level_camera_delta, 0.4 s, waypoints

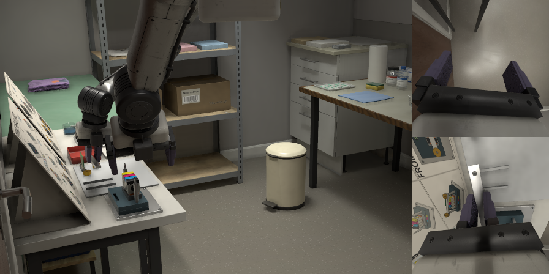R -347 498 1441, -17 97 15, 92 10 39, 15. L -132 327 924, -8 83 55, 97 -5 22, 94. Base. Camera 601, -1 30 95, 100 4 0

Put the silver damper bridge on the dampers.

R601453407510502494485 L500500500 B500500500
